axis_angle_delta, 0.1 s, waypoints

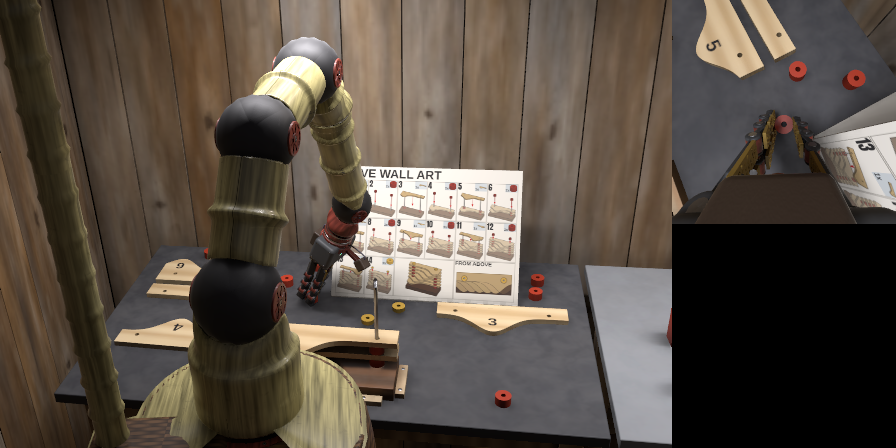R 654 -74 31, 25 34 -90, 81 -59 0, 27. Camera -888 -145 1015, 88 1 -47, -2 -100 -4

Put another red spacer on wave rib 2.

position: -3.0 -1.9 5.8; rotation: -0.12 0.23 0.97 0.5; gripper: 1.6
